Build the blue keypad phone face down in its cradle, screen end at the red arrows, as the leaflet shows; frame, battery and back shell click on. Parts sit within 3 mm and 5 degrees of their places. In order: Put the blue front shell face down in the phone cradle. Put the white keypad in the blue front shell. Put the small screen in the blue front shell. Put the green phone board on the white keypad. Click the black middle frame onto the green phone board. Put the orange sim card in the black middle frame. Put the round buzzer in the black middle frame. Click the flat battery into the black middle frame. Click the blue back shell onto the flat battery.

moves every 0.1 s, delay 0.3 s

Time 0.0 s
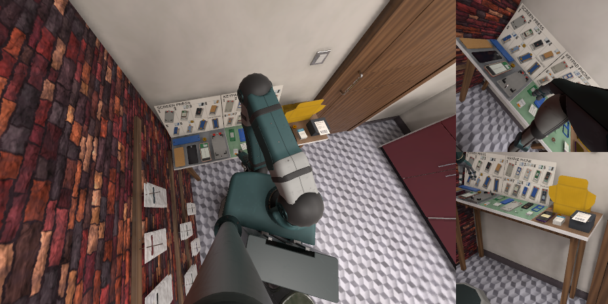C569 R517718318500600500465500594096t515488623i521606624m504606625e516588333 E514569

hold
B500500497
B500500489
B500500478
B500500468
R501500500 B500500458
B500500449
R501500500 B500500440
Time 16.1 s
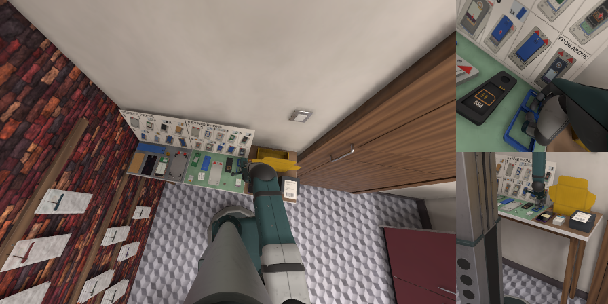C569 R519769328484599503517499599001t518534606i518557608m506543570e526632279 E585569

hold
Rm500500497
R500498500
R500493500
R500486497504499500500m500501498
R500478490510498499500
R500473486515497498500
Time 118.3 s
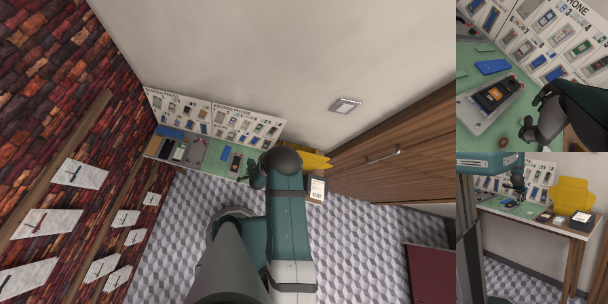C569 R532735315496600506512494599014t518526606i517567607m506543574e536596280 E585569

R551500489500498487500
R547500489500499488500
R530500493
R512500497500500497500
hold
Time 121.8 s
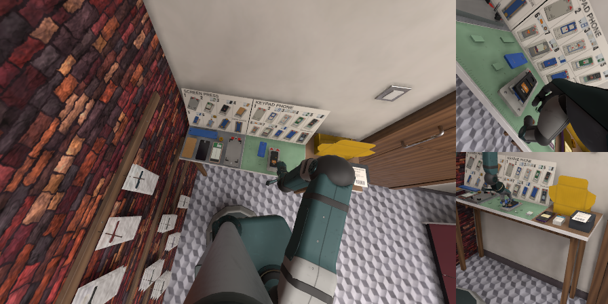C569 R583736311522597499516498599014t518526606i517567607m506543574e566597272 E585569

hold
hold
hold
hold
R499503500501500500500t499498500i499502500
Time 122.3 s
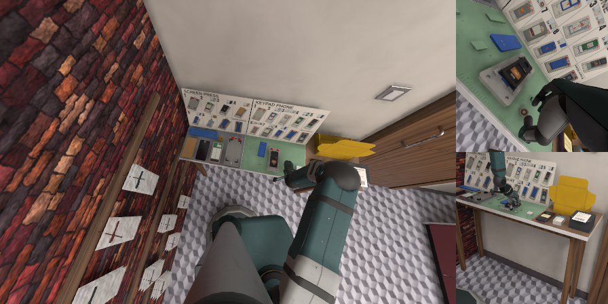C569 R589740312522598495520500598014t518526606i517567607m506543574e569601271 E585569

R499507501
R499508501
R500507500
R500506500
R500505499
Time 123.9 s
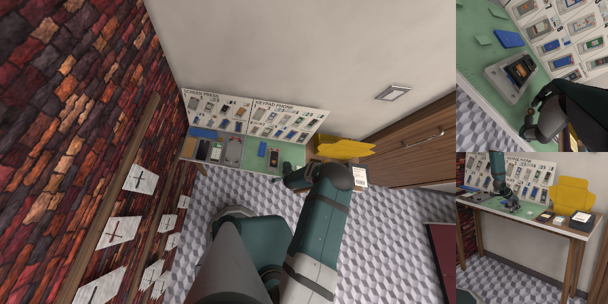C569 R589745312522598496520500598010t518529606i518564607m506543574e569606272 E585569

Rt500504500i500496500
Rt500501499i500498499
Rt501503498i501497498m500500497
Rt501503498i501497498
Rt500503499m500500497
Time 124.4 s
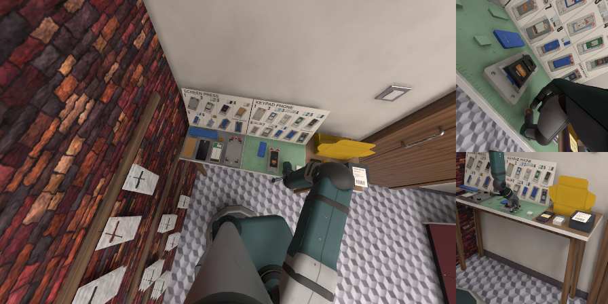C569 R589744312522597496520499598004t517532607i518558608m506543574e569606272 E585569

Ri500498500m500500497
Rt499499501i499502501m500500503
Rt500501500i500500501m500500503
Rt500501501i500501501m500500504
Rt500501500i500498500m500500501
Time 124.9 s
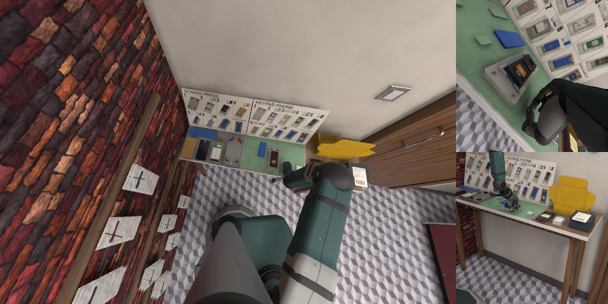C569 R589745312522598496520500598000t518535605i519555607m506543570e569606272 E585569

Rt500503499i500497499m500500497
Rt500501500i500498500
R499501500t500501500i500499500m500500497
R498502500t500501501i500503501m500500502
hold
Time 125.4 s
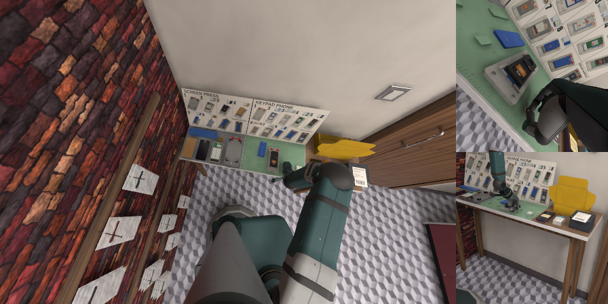C569 R589745312522598496520500598000t518537605i519554607m507543571e568606272 E585569

Rt500501501
Ri499502501m500500502
R500500500t500500501
R499501501t499499502
R498502501500499500500
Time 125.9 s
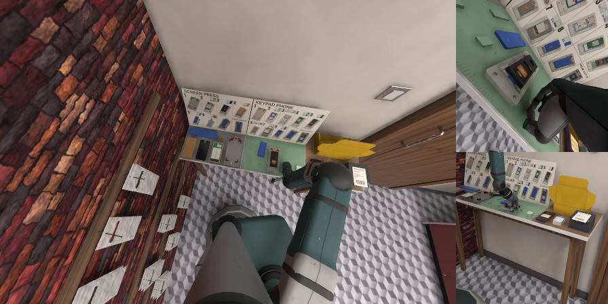C569 R589745312522598496520499598000t518539606i519556607m507543573e568606272 E585569

R497502500
R497503500
R498503500t501498501
R498503500i500499500
R498503500500499500500
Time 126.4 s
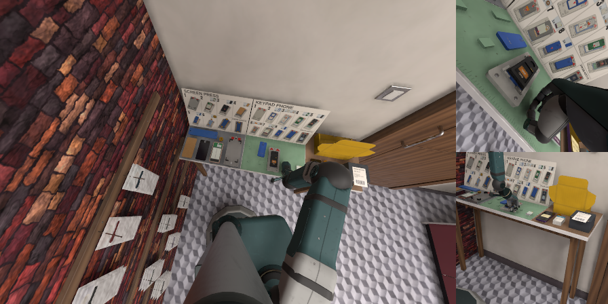C569 R588745313522598496519499598000t517539606i518557608m507543574e568606272 E585569

R497503500
R496502500
R497502500
Rt500498501
hold
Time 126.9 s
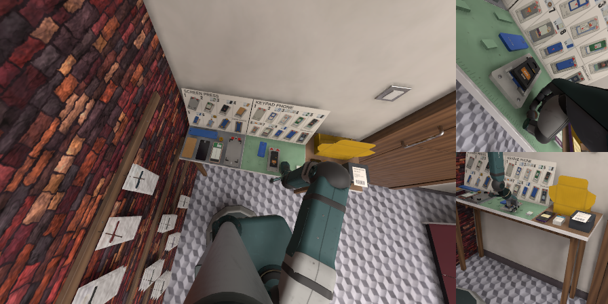C569 R586746313522598497518499598000t518538606i519556608m507543574e567607273 E585569

hold
Rt500501500
Rt500501499
hold
Rt500490500i499511500
Rt499488501i498512500
hold
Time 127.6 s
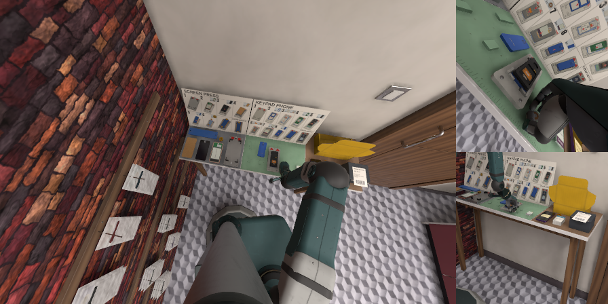C569 R586746313522598497518499598000t518537607i519556608m507543574e567607273 E585569

Rt500495500
hold
hold
Rt500500499
hold
hold
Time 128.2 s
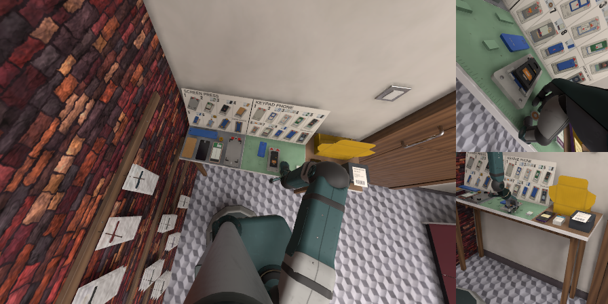C569 R586746313522598497518499598015t517525606i517568608m507543574e567607273 E585569

hold
R501500500
R503500499
R505500498499501500500
R506500498
R505499499500501500500
R503498498
R502497499
hold
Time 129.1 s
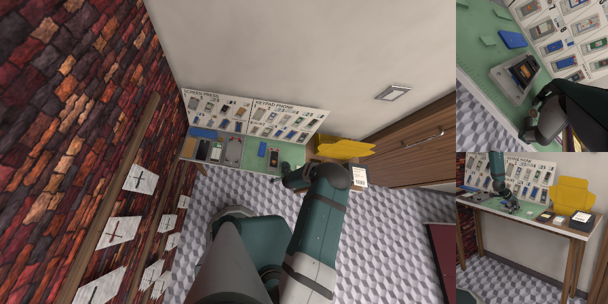C569 R588746312522598496519500598015t517525606i517568608m507543574e568607272 E585569

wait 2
Rt500505500i501494499
hold
Ri501495500
Rt500502500i500495500
Ri500495500
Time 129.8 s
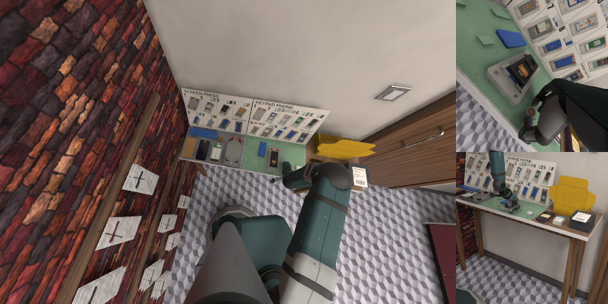C569 R589746312522598496519500598012t517527606i517565608m507543574e568607272 E585569

Rt500502500i500495500
Rt500500499i500499499
Rt500502498i500498498m500500497
hold
Rt501504499i501495499m500500497
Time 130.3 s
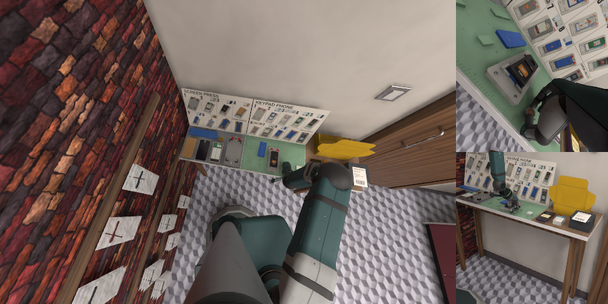C569 R589745312522597496519500598007t517530607i518560609m507543574e568606272 E585569

Rm500500497
Ri501495498m500500497
Rt500503498m500500497
R500499499
R500495499m500500497
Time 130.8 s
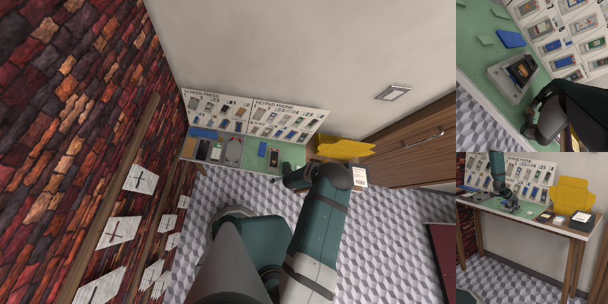C569 R589745312522597496519500598006t518530607i518560609m507543570e568606272 E585569

R501488500
R500480501
R498478504503502501500m500501499
R494482511509505502500
R492488516513507503500
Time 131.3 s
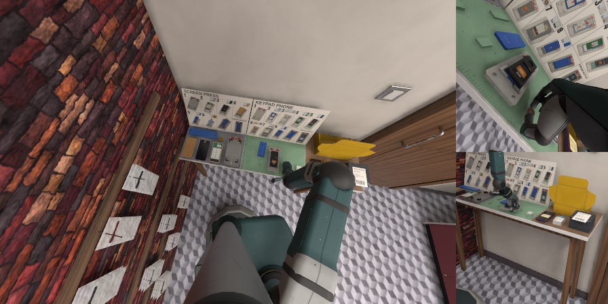C569 R589742312522597496519500598006t518531607i518561608m507543566e568602271 E585569

R490493518515507503500
R488497522515506504500
R486498529512505506500
R485500533506504509500
R486502531497504511500
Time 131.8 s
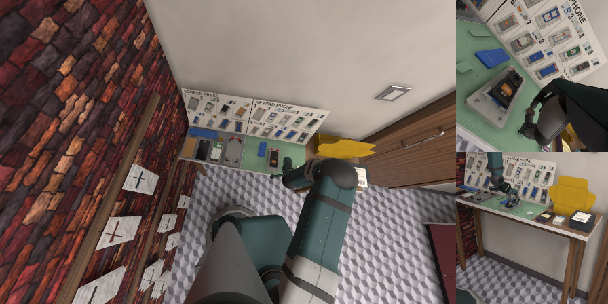C569 R585735320518598513529482594007t518531607i518561608m507544565e564601273 E585569

R489502527492504512500
R490502525490505512500
R492504520491505511500
R495507513494504507500
R497508506497502503500
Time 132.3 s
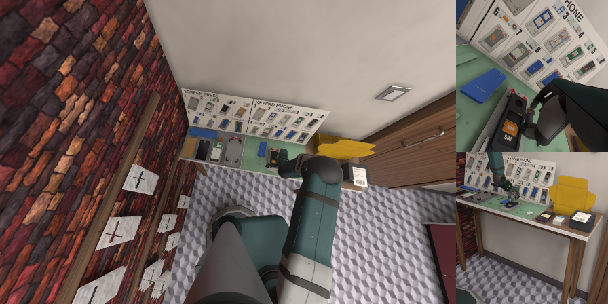C569 R578735336501599512540488591006t518531607i518561608m507544565e559603276 E585569

hold
hold
hold
hold
hold
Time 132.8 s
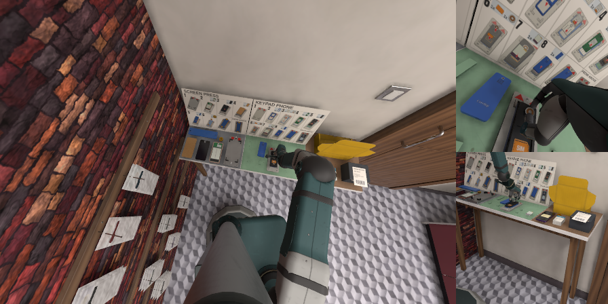C569 R575738340492600504545500589006t518531607i518561608m507544565e558606276 E585569

R501501499502505503500
R502502499504510506500
R501503499505510506500
R501504499504507504500
R500504499502504502500
R500503499
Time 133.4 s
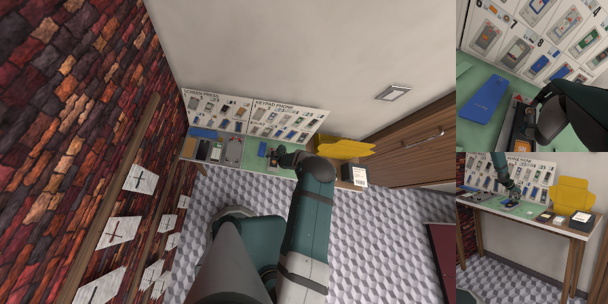C569 R575739341487599509553499585006t518531607i518561608m507544565e558607276 E585569

R500501500500500500500
R499500501
R499501501
hold
R500501500
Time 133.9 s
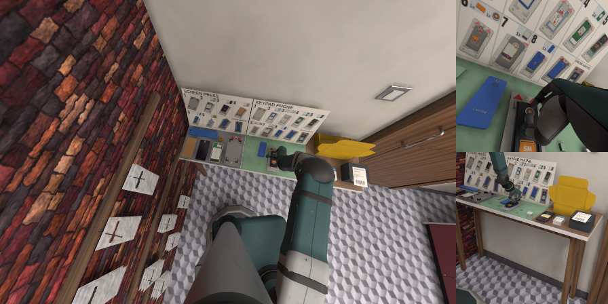C569 R575740341485598513557498582006t518531607i518561608m507544565e558609276 E585569

hold
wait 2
Rt499501499i500497499
Rt500499500i500499500
Rt500498500i500502500
Rt500495500i500505500
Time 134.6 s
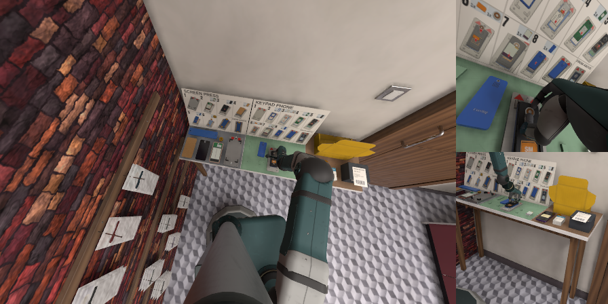C569 R575741341485598513557498582006t518531607i518561608m507544565e558609276 E585569

Ri499508499m500500502
Ri499505500m500499505
Rt499499500i499502500m500500506
Rm500500506
Rm500500504
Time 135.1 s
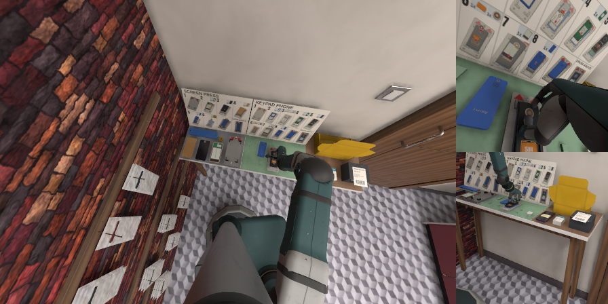C569 R575741341485598513557498582014t518526607i517567608m507544566e558609276 E585569

Rm500500503
R500499500t500501500
R500496500i500500499
R500494500
R500493500
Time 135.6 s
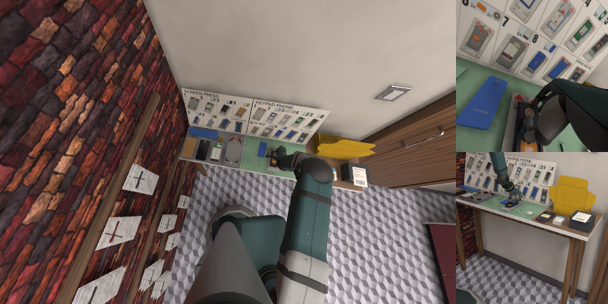C569 R575741341485598513557498582015t517526607i517567608m507544574e558609276 E585569

R500495499
hold
R500499500
hold
hold
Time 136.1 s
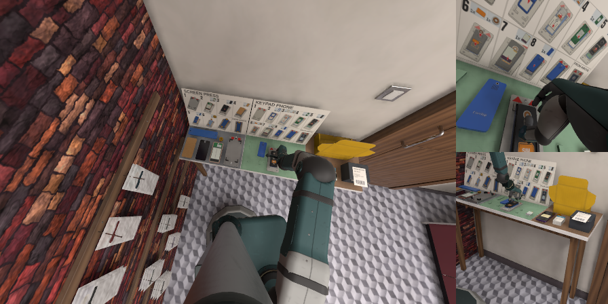C569 R575738341485598513557498582014t517527607i517567607m507544574e558607276 E585569

hold
R494493496500499500500t498488502i498512502
R486487490500498500500t497485506i498515506
R475490483501496500500t498487505
R465496477501495500500
R461499474501494500500
R460499474501493500500
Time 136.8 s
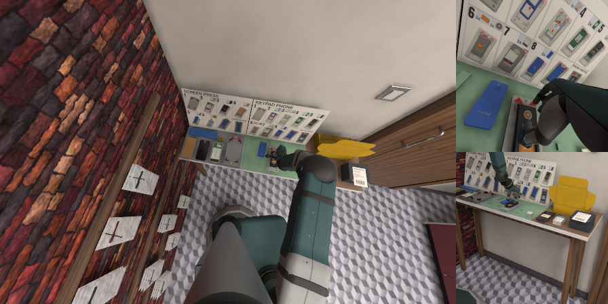C569 R571735338485598513555498583031t515515611i515580612m507544574e556601277 E585569

R460500473501493500500
R459500474501493500500
R459500474501492500500
R459499474501492500500
R459499474501491500500
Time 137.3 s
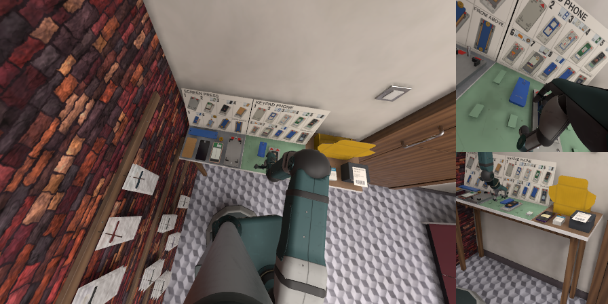C569 R551734324484598513545495589037t515511612i515582613m507544574e546597279 E585569

R461500476501491500500
R475500485
R490500494
hold
hold
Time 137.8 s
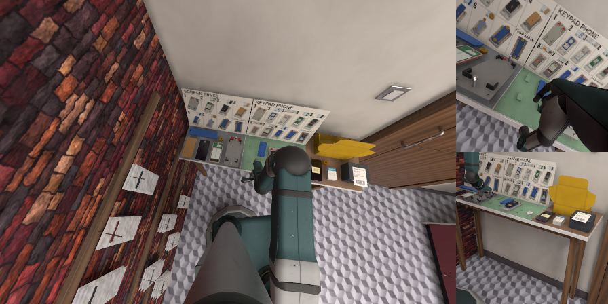C569 R531734311483598513531493595037t515511612i515582613m507544574e535597280 E585569

hold
hold
B502500500
B508500500
B518500500
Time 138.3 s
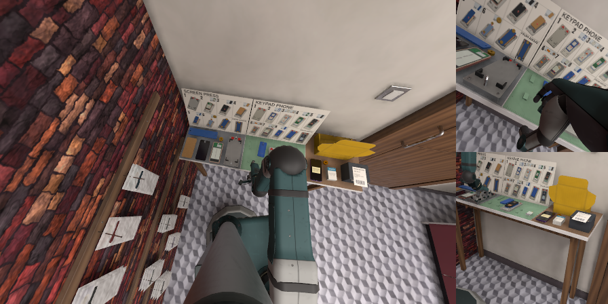C569 R530734310482598513530493595037t515511612i515582613m507544574e534597280 E585569

B528500501
B537500501
B544500501
B551500501
B557500501
